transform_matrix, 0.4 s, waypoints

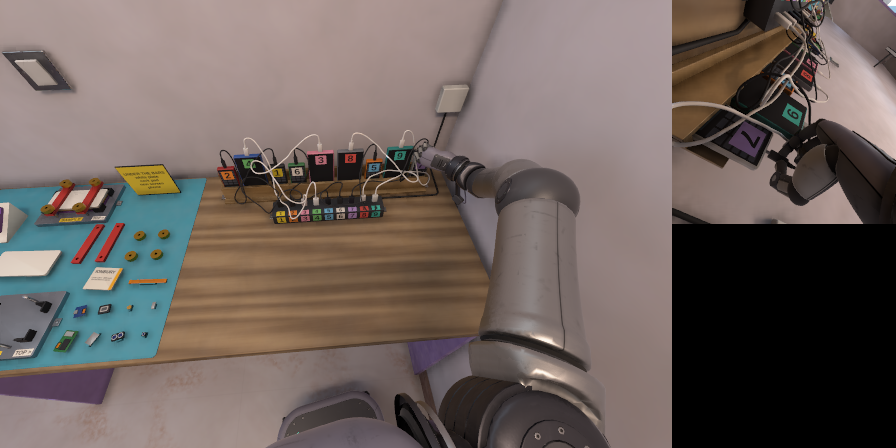R 668 -423 991, 93 -26 -25, 31 93 18, 0, tips 12 31 90, 16 45 93, 6 38 53, -8 37 46. Base. Head -15 53. Camera 120 -20 1485, 58 -15 -80, -26 -97 0
matrix: -0.186 0.314 0.931 0.668 0.246 0.932 -0.265 -0.423 -0.951 0.180 -0.251 0.991; gripper: 0.000; thumb: 0.012 0.031 0.090; index: 0.016 0.045 0.093; middle: 0.006 0.038 0.053; ring: -0.008 0.037 0.046
base: 0.000 0.000 0.000
head: -0.259 0.929

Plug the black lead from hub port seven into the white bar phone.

matrix: -0.204 0.325 0.923 0.667 0.277 0.924 -0.264 -0.425 -0.939 0.202 -0.278 0.977; thumb: 0.019 0.055 0.072; index: 0.022 0.022 0.071
